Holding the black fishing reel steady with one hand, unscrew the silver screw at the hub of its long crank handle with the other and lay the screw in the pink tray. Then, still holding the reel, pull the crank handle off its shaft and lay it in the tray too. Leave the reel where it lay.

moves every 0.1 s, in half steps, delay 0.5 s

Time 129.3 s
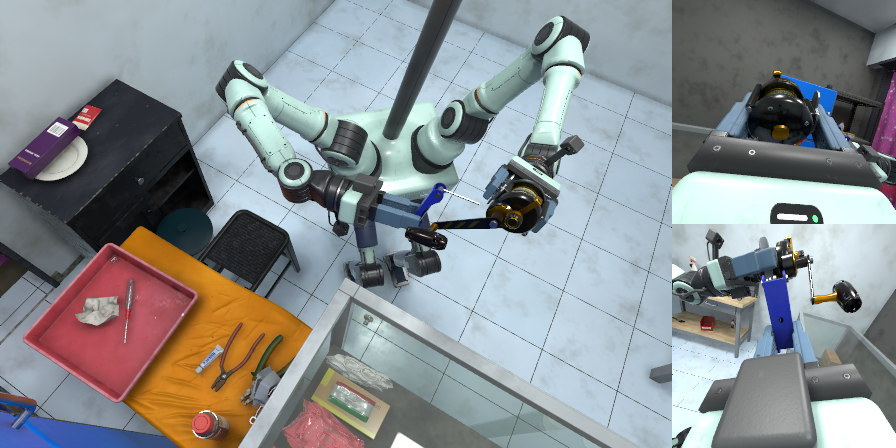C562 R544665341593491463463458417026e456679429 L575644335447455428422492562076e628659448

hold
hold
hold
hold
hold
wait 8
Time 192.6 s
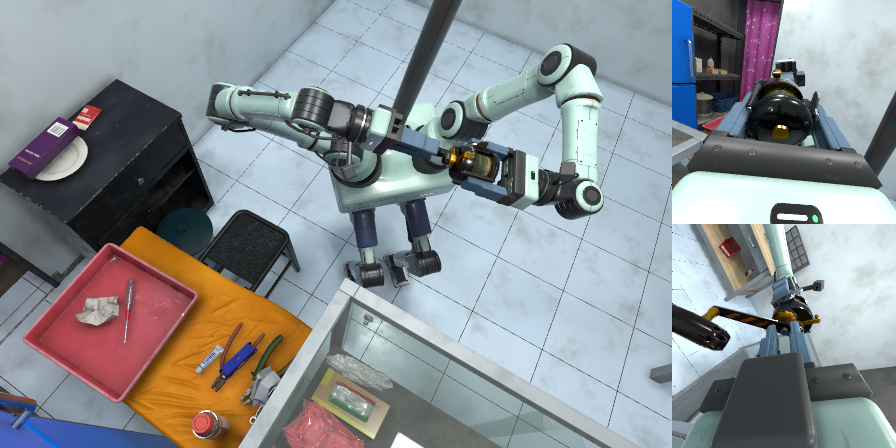C562 R553662376596521481512410458019e448690427 L567663370404479519520496598076e630663433

R500500500636530473500
R500500500637530472500
R500498500637530472500
R500498500636532473500
R502500501636530473500
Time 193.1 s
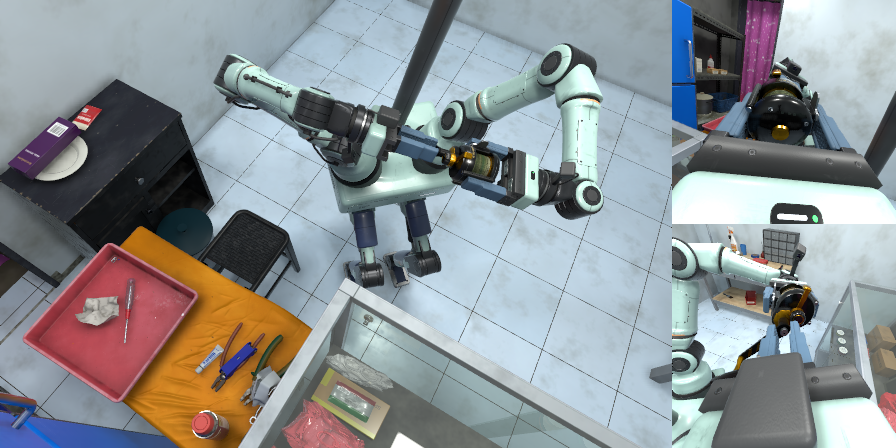C562 R553662376596522481484484402019e454682439 L567663370404479519520496598076e630663433

R500500500636530473500
R500500500635530471500
R500500500634530473500
R500500500636530473500
R500500500636530473500
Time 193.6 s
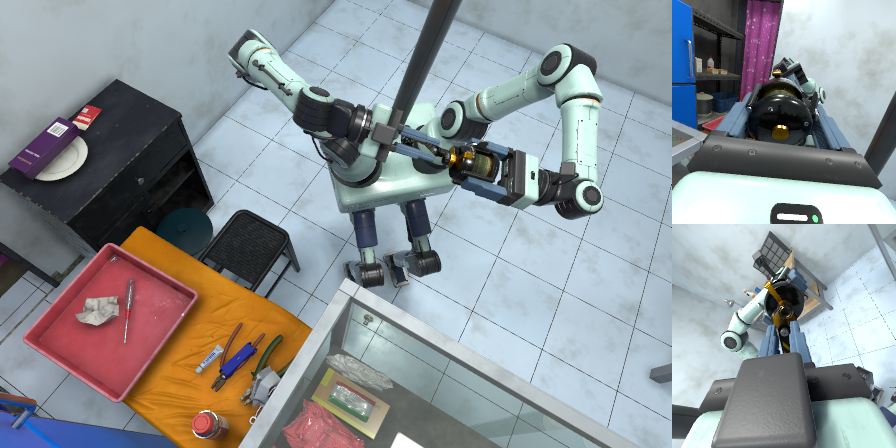C562 R553662376596521481471574439019e462674449 L567663370404479519520496598076e630663433

R500500500637530472500
R500500500637530472500
R500500500637530472500
R500500500636530473500
R500500500636530473500
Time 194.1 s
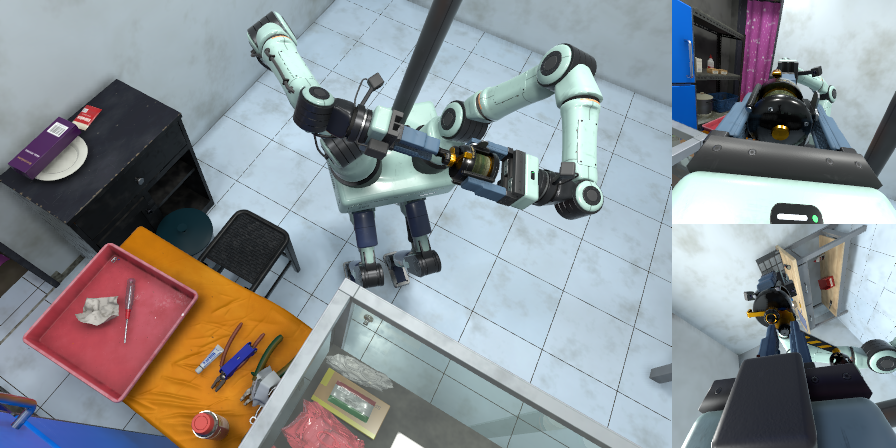C562 R553662376596522481486593534019e473668456 L567663371404479519520496598076e630663433

R499500502629530474500
R500498500592522481500
R502500501552512490500
R500500500
hold
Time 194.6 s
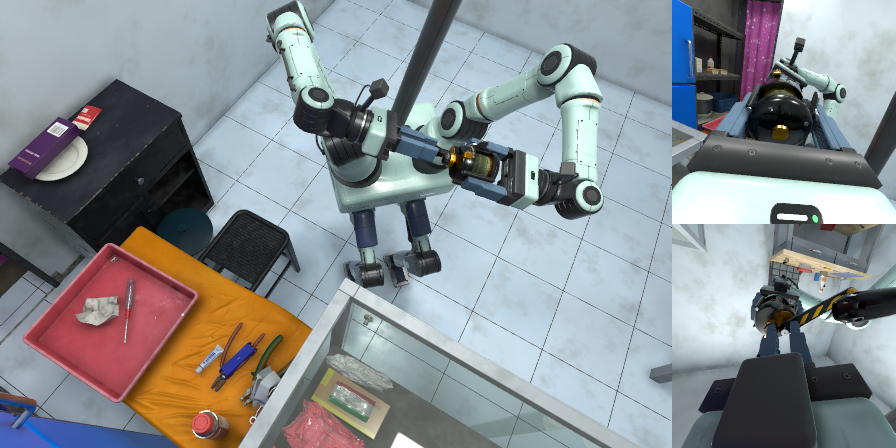C562 R553662376596521481514522596019e483663459 L567663370404479519520496598076e630663433

hold
hold
hold
hold
R500500500498500499481
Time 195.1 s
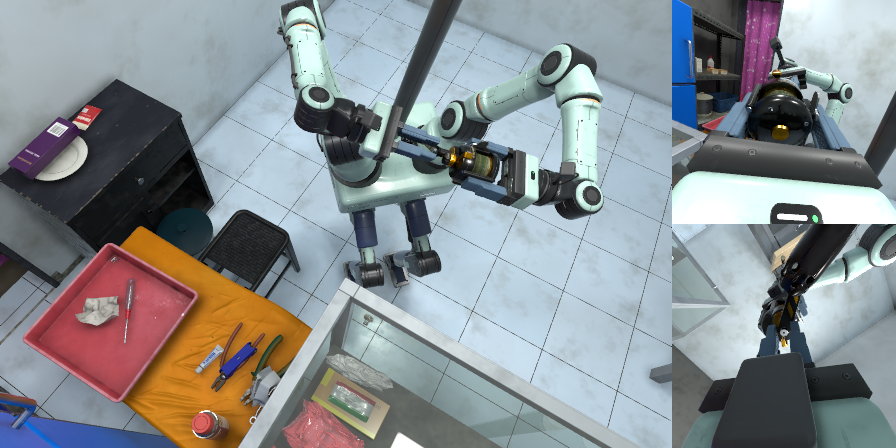C562 R553662376596521481526462589019e489661461 L567663370404479519520496598076e630663433

hold
hold
hold
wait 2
R500500500477494506500
R500500500435486515500
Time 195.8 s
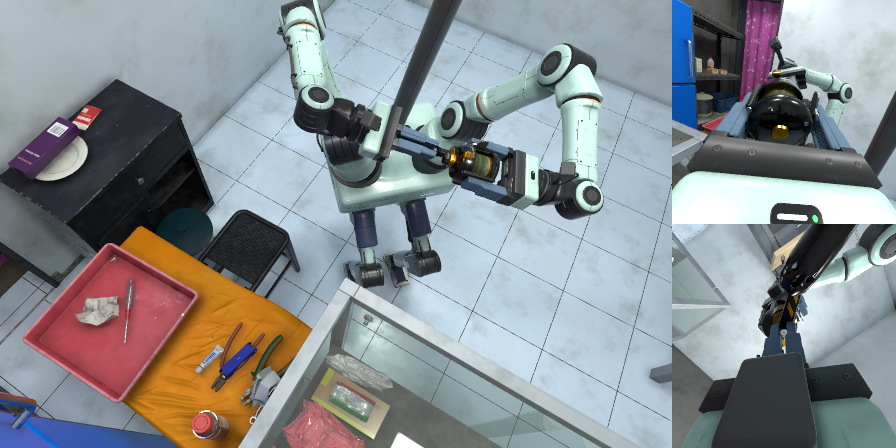C562 R553662376596521481526462589010e488662461 L567663370404479519520496598076e630663433

R500500500395476522500
R500500500374472525500
R500500500367470526500
R500500500364470527500
R500500500363470528500
R500500500363470528500
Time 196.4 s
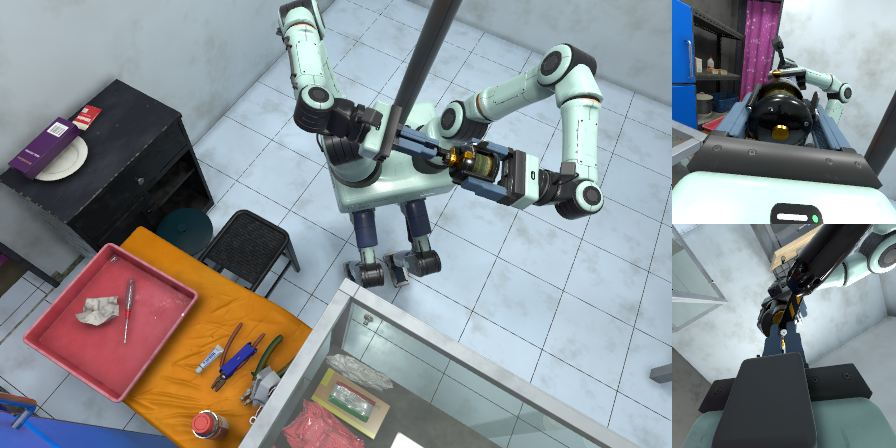C562 R553662376596521481524474593010e487662461 L567663371404478519520496598076e630663433

R500500500363470528500
R500500500364470527500
R500500500364470527500
R500500500364470527500
R500500500363470528500
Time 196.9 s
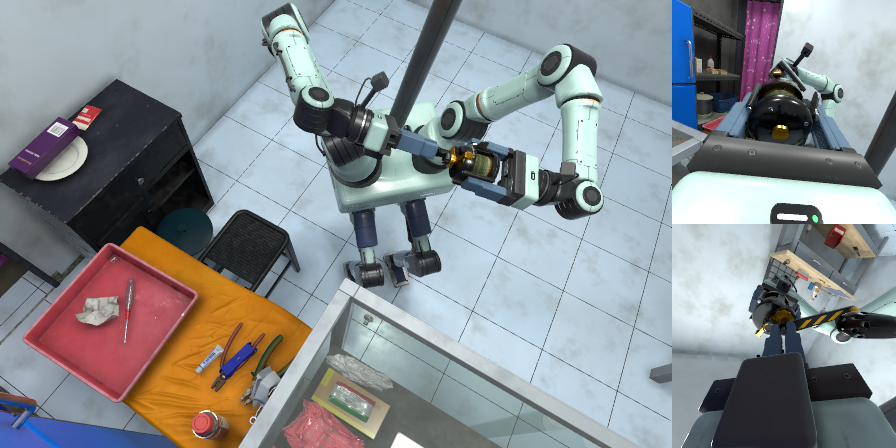C562 R553662376596521481501563577009e478665458 L567663370404478519520496598076e630663433

R501500498363470528500
R501500498363470528500
R501500498363470528500
R500500500363470528500
R500500500364470527500
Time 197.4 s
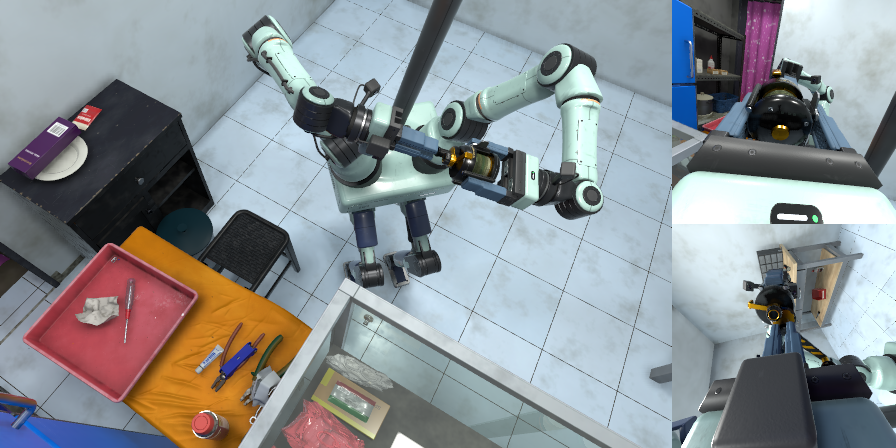C562 R553662376596521481476597489009e468670453 L567663370404478519520496598076e630663433

R500500500364470527500
R501500498364470527500
R503500499363470528500
R502500501363470528500
R502500501364470527500
